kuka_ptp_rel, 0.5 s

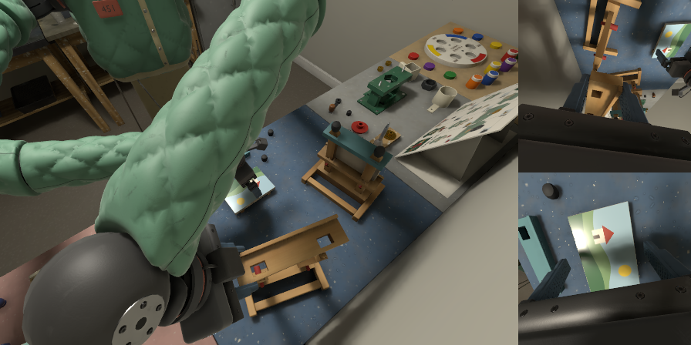R joints 85 18 -103 103 -94 65 -18, 656 154 71, -6 22 -97, 97 24 0, 110. L joints 105 11 -111 63 -83 105 -45, 947 62 313, -10 45 -89, -99 1 12, 44. Torso joints 720. Camera 1037 70 691, -52 17 -83, 38 92 -4

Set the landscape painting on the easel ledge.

L: PTP_REL {A1 -1.12, A2 -1.51, A3 -0.25, A4 -2.84, A5 -0.08, A6 0.84, A7 -4.75}
L: GRIP(33.5)
